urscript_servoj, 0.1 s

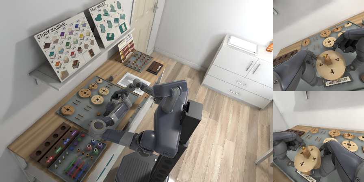R joints 89 47 -78 120 77 -68 33, 420 -183 102, 0 69 -72, 100 1 1, 46, tips 14 4 124, 14 87 125, 6 44 72, -9 40 64, -22 39 58. L joints 4 98 -95 105 57 -83 111, 419 -97 103, 1 -21 -98, -100 -2 0, 44, tips 14 -6 124, 15 -85 125, 6 -44 73, -10 -40 64, -21 -39 58. Torso joints 475. Base. Camera 106 822 1321, 12 -70 -70, -94 -31 15
servoj([1.5608, 0.8232, -1.3584, 2.0996, 1.3521, -1.1861, 0.5726]) # right
rq_move(133) # right
set_thumb([0.014, 0.004, 0.124]) # right
set_index([0.014, 0.087, 0.125]) # right
set_middle([0.006, 0.044, 0.072]) # right
set_ring([-0.009, 0.040, 0.064]) # right
set_little([-0.022, 0.039, 0.058]) # right
servoj([0.0626, 1.7074, -1.6505, 1.8292, 0.9973, -1.4437, 1.9321]) # left
rq_move(139) # left
set_thumb([0.014, -0.006, 0.124]) # left
set_index([0.015, -0.085, 0.125]) # left
set_middle([0.006, -0.044, 0.073]) # left
set_ring([-0.010, -0.040, 0.064]) # left
set_little([-0.021, -0.039, 0.058]) # left
set_torso([0.475])
set_base([0.000, 0.000, 0.0000])

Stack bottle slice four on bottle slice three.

servoj([1.6067, 0.7659, -1.4346, 2.0815, 1.3044, -1.1661, 0.5134]) # right
rq_move(137) # right
set_thumb([0.015, 0.005, 0.124]) # right
set_index([0.015, 0.087, 0.125]) # right
set_little([-0.021, 0.039, 0.058]) # right
servoj([0.0547, 1.6626, -1.7062, 1.8270, 0.9360, -1.4146, 1.9647]) # left
rq_move(145) # left
set_thumb([0.015, -0.008, 0.124]) # left
set_index([0.015, -0.084, 0.125]) # left
set_base([0.000, 0.000, 0.0005])
